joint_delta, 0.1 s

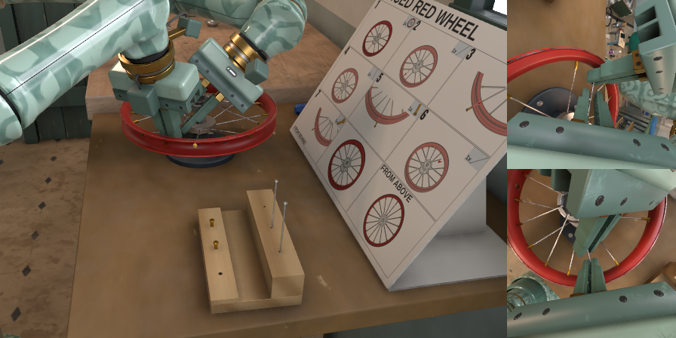R joints 91 -4 -67 71 -140 107 133, 536 131 75, 4 34 -94, 99 -12 0, 3. L joints 101 26 -91 53 -103 140 82, 540 167 81, -60 -39 -69, -73 -7 68, 10. Torso joints 223. Base. Camera 806 -490 406, -19 84 -50, 97 24 3

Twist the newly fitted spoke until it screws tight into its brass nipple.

R500500500500500500500497 L500498498496500502496490 B500500500
